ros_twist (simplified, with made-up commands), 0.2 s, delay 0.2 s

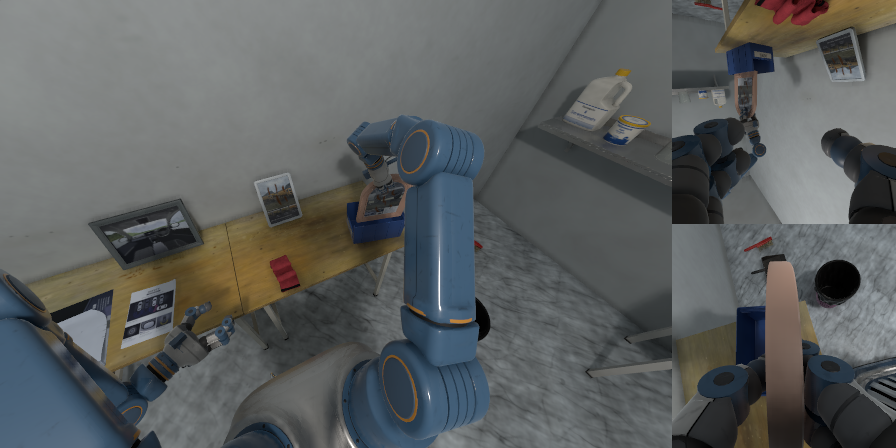R 539 -460 332, -3 -50 -87, -94 31 -14, 0, tips 0 -12 116, 16 8 120, -15 10 121. L 366 168 233, 56 -81 -17, 82 57 0, 60, tips 0 42 116, 15 -40 117, -15 -40 117. Camera 51 -33 838, 59 -28 -76, -43 -90 0

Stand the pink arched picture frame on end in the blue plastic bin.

right_twist: {linear: {x: -0.006, y: 0.004, z: -0.140}, angular: {x: 0.00, y: 0.00, z: 0.00}}
right_gripper: {position: 0.000}
right_thumb: {thumb_x: 0.000, thumb_y: 0.000, thumb_z: 0.000}
right_index: {index_x: 0.000, index_y: 0.000, index_z: 0.000}
right_middle: {middle_x: 0.000, middle_y: 0.000, middle_z: 0.000}
left_twist: {linear: {x: 0.000, y: 0.000, z: 0.000}, angular: {x: 0.00, y: 0.00, z: 0.00}}
left_gripper: {position: 0.060}
left_thumb: {thumb_x: 0.000, thumb_y: 0.000, thumb_z: 0.000}
left_index: {index_x: 0.000, index_y: 0.000, index_z: 0.000}
left_middle: {middle_x: 0.000, middle_y: 0.000, middle_z: 0.000}
